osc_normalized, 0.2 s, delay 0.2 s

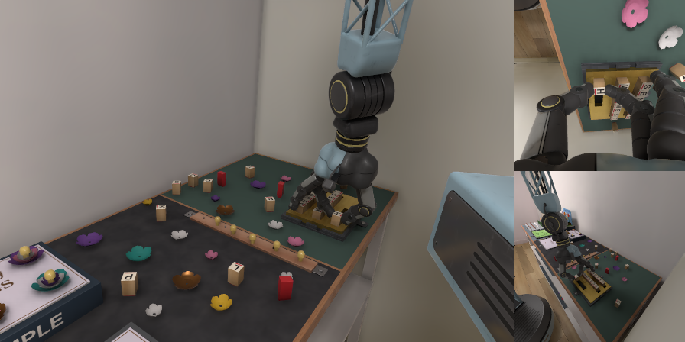R 563 235 48, 26 -5 -96, 50 86 9, 14, tips 0 -20 175, 30 94 176, 0 17 177, -30 95 176. Base. Camera -102 374 394, 93 6 -37, 9 -99 6

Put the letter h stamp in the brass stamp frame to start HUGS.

[-0.004, 0.002, -0.004, 0.000, 0.000, 0.000, 1.00, 0.000, 0.000, 0.000, 0.000, 0.000, 0.000, 0.000, 0.000, 0.000, 0.000, 0.000, 0.000, 0.000, 0.000, 0.000]
